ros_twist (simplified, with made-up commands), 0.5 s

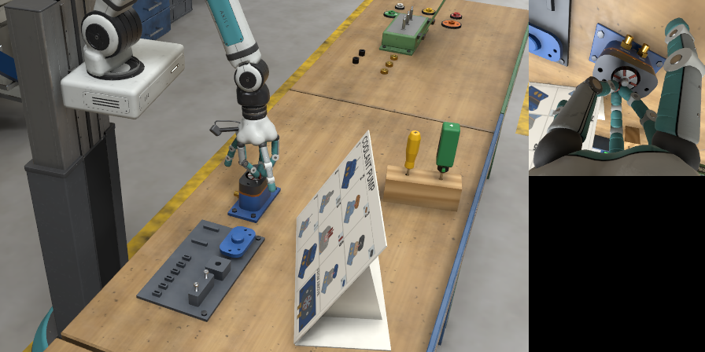R 469 -71 104, 12 -8 -99, 61 79 1, 4, tips 0 -9 146, 94 -30 143, 7 8 147, -7 8 147, -93 -30 143. Base. Camera 853 -1444 1020, -22 81 -55, 96 28 3

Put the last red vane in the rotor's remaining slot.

twist: {linear: {x: 0.000, y: 0.000, z: 0.000}, angular: {x: 0.00, y: 0.00, z: 0.00}}
gripper: {position: 0.008}
thumb: {thumb_x: 0.000, thumb_y: -0.010, thumb_z: 0.003}
index: {index_x: 0.004, index_y: -0.002, index_z: 0.000}
middle: {middle_x: 0.006, middle_y: 0.007, middle_z: 0.003}
ring: {ring_x: -0.008, ring_y: 0.008, ring_z: 0.003}
little: {little_x: 0.000, little_y: 0.000, little_z: 0.000}
cmd_vel: {linear: {x: 0.000, y: 0.000}, angular: {z: 0.000}}
